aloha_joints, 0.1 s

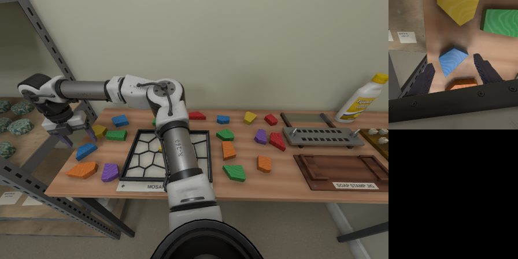R joints -19 104 -93 80 -76 89 -109, 541 507 58, 1 1 -100, 47 -88 0, 75. Torso joints 611. Base. Camera 250 15 502, 69 13 -71, 19 -98 0
[-0.325, 1.818, -1.619, 1.402, -1.326, 1.561, -1.909, 0.68, 0.611, 0.000, 0.000, 0.000]

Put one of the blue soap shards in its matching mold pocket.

[-0.320, 1.805, -1.629, 1.420, -1.337, 1.545, -1.898, 0.68, 0.611, 0.000, 0.000, 0.000]
